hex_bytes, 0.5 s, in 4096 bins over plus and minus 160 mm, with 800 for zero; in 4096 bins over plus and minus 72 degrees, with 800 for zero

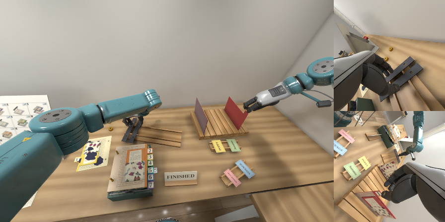R 374 354 381, -2 94 34, -99 2 -13, 12, tips 15 33 124, 21 60 125, 4 60 125. L -168 487 406, -3 100 1, 98 3 -17, 35, tips 15 -22 125, 21 -71 126, 4 -72 126. Base. Head -7 44. Camera 550, 0 69 72, 100 0 0

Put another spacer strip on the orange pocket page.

80B803810800800800DFB8008008008008008008008008007F6818878800800800A20800800800800800800800800800800800800800800
